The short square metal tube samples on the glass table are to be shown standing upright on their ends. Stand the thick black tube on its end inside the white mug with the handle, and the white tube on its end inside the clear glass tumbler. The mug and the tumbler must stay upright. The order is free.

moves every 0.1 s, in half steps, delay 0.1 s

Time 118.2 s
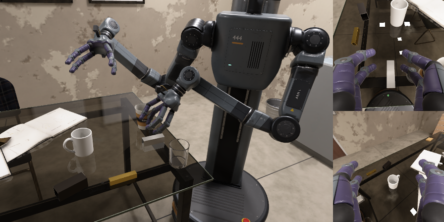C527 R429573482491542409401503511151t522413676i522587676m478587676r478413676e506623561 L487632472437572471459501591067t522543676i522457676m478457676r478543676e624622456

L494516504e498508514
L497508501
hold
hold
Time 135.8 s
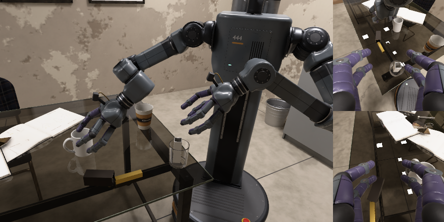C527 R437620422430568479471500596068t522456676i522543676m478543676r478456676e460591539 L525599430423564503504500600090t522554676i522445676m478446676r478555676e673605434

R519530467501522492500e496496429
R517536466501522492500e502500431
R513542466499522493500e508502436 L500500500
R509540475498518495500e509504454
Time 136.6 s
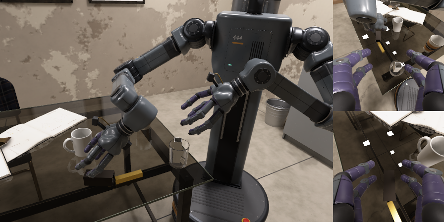C527 R442634411432573500499500600068t522456676i522543676m478543676r478456676e460591515 L525599430423564503504500600090t522554676i522445676m478446676r478555676e673605434

hold
hold
hold
R494516499e495492502
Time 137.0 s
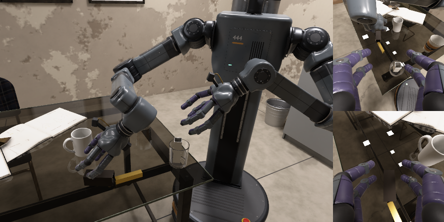C527 R441635411432573499499500600068t522456676i522543676m478543676r478456676e460590515 L525599430423564503504500600090t522554676i522445676m478446676r478555676e673605434

R485534500e490484502
R479546502e488478501
R478550501e487476499
R481540503e490482498
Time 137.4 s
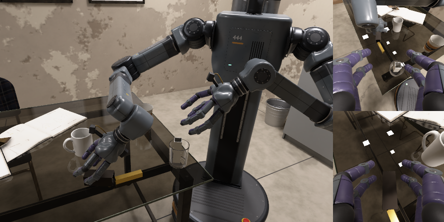C527 R438643411432573499499500600068t522456676i522543676m478543676r478456676e458587515 L525599430423564503504500600090t522554676i522445676m478446676r478555676e673605434

R490524502e495490498
R496512500e496490498
R497506501e496490498
hold
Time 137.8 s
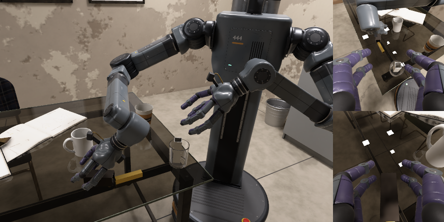C527 R436648411432573499499500600068t522456676i522543676m478543676r478456676e456584514 L525599430423564503504500600090t522554676i522445676m478446676r478555676e673605434

hold
hold
Rm500491501r500509501
Rm500486498r500514498
Rm500486498r500514498
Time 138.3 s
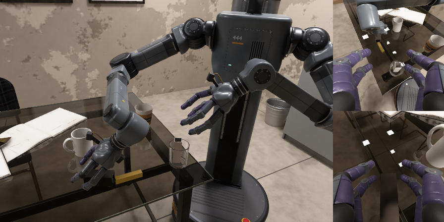C527 R436648411432573499499500600068t522456676i522543676m478539676r478460676e456583514 L525599430423564504504500600090t522554676i522445676m478446676r478555676e673605434

Rm500486497r500514497
Rm500486496r500514496
Rm500486496r500514496
Rm500486496r500514496
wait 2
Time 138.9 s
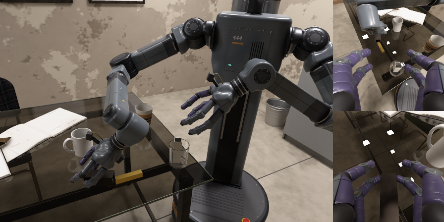C527 R436648411432573499499500600068t522456676i522543676m478527674r478473674e456583514 L525599430423564503504500600090t522554676i522445676m478446676r478555676e673605434

R500482504e491482500
R498460510e484466506
R495438522e481460518
R494424533
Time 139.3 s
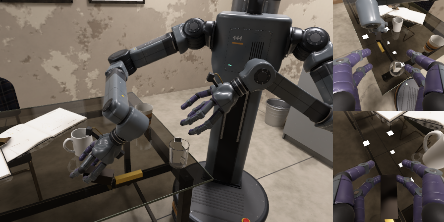C527 R435643413432573499499500600068t522456676i522543676m478527674r478473674e454579515 L525599430423564504504500600090t522554676i522445676m478446676r478555676e673605434

R491418540
R490416544502502501500
R486414546501504503500
R484414547500504504500
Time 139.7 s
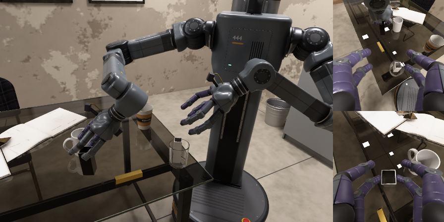C527 R433625422431573499499500600068t522456676i522543676m478527674r478473674e450570524 L525599430423564504504500600090t522554676i522445676m478446676r478555676e673605434

R483416549501504507500
R479420552501504507500
R474426559501504507500
R472434564501504507500
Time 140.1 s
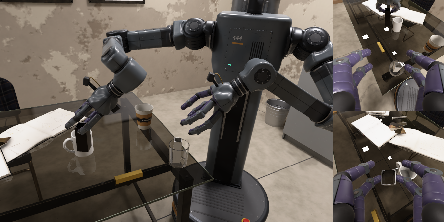C527 R429607433428569500501501600068t522456676i522543676m478527674r478473674e448559534 L525599430423564504504500600090t522554676i522445676m478446676r478555676e673605434

R467448571501504507500
R466464572501504507500
R473490562
R480512546501502503500
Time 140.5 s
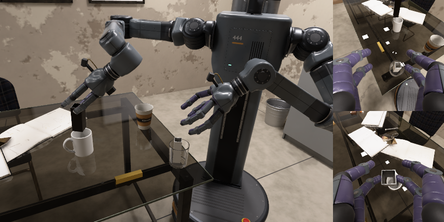C527 R421597449424565502504501600068t522456676i522543676m478527674r478473674e449544549 L525599430423564504504500600090t522554676i522445676m478446676r478555676e673605434

R487522525
R494522508
R498512504
hold
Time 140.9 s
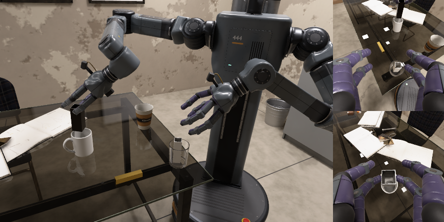C527 R419602454424565503504500600068t522456676i522543676m478527674r478473674e450539554 L525599430423564504504500600090t522554676i522445676m478446676r478555676e673605434

hold
hold
R503514499500500496500
R500532500501500494500
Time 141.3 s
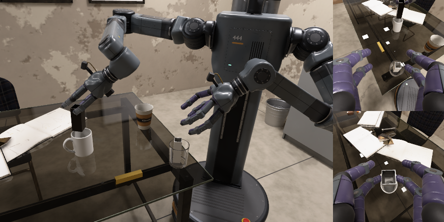C527 R419602454424565503504500600068t522456676i522543676m478527674r478473674e451538555 L525599430423564504504500600090t522554676i522445676m478446676r478555676e673605434

R499546502501500494500
R500554500499500493500
R502560501
R502560501
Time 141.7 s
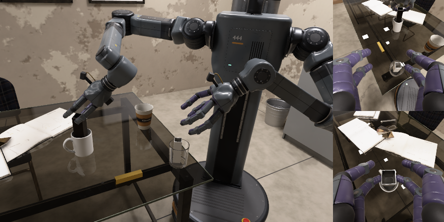C527 R419614454427569503505500600068t522456676i522543676m478527674r478473674e450540553 L525599430423564503504500600090t522554676i522445676m478446676r478555676e673605434

R502554501
R502544501
R502532501
R503520499
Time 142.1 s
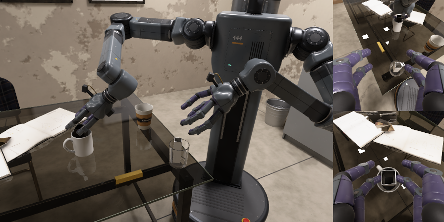C527 R419625454428569503505500600068t522456676i522543676m478527674r478473674e449544551 L525599430423564503504500600090t522554676i522445676m478446676r478555676e673605434

hold
R500500500
R499498502501500498500
hold
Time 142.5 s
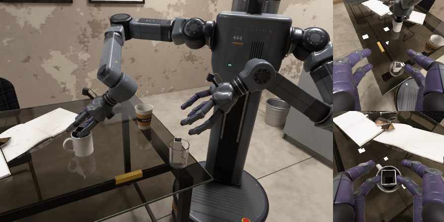C527 R419627454428569503504500600068t522456676i522543676m478527674r478473674e449545550 L525599430423564503504500600090t522554676i522445676m478446676r478555676e673605434

hold
Rm500509500r500491500
hold
hold
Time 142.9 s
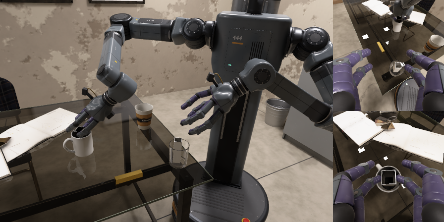C527 R419627454428569503504500600068t522456676i522543676m478530674r478470674e449545550 L525599430423564503504500600090t522554676i522445676m478446676r478555676e673605434

Rm500510500r500490500
Rm500506501r500495501
Rm500508502
Rr500497502
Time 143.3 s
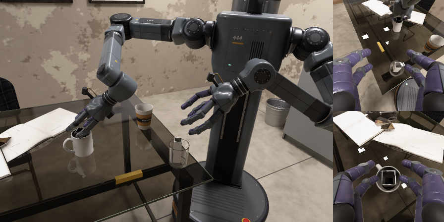C527 R419627454428569503505500600068t522456676i522543676m478539674r478462674e449545550 L525599430423564503504500600090t522554676i522445676m478446676r478555676e673605434

Rm500501501r500498502
Rm500497500r500499502
R500504500r500498502
Rm500497499
Rr500497501
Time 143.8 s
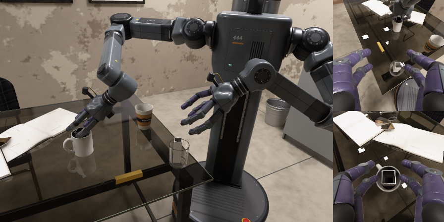C527 R419627454428569503504500600068t522456676i522543676m478540676r478462676e449544551 L525599430423564503504500600090t522554676i522445676m478446676r478555676e673605434

R500502500t500497501i500503500m500507501r500491500
R503486499t500489501i500511500m500516501r500480500
R510464498t500490500r500478499
R525438498r500489500
R539426500r500499500
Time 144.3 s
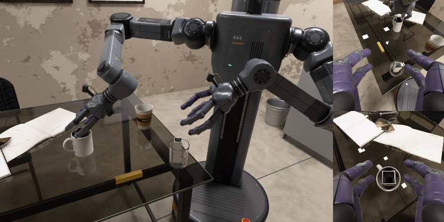C527 R420623454428569503504500600085t522448676i522551676m478552676r478446676e449543551 L525599430423564504504500600090t522554676i522445676m478446676r478555676e673605434

R548430499t500499500r500503500
R547438497
R540454498
R529470498
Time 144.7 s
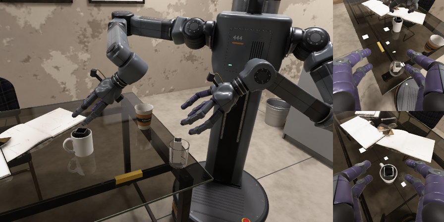C527 R430607454428569503504500600089t522446676i522554676m478555676r478445676e450541552 L525599430423564503504500600090t522554676i522445676m478446676r478555676e673605434

R516486498
R504496500
hold
R500500500
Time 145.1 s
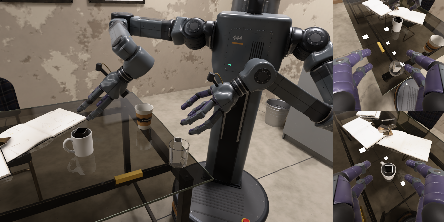C527 R434603453428569503504500600089t522445676i522554676m478555676r478445676e449542551 L525599430423564504504500600090t522554676i522445676m478446676r478555676e673605434

hold
hold
hold
hold
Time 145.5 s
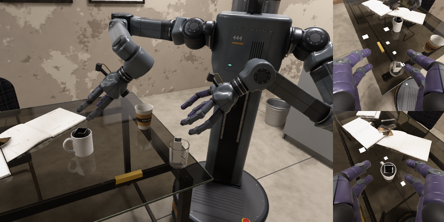C527 R434603453428569503504500600089t522445676i522554676m478555676r478445676e449542551 L525599430423564503504500600090t522554676i522445676m478446676r478555676e673605434

hold
hold
hold
hold
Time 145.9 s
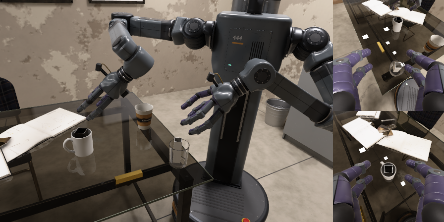C527 R434603453428569503504500600089t522445676i522554676m478555676r478445676e449542551 L525599430423564503504500600090t522554676i522445676m478446676r478555676e673605434

done
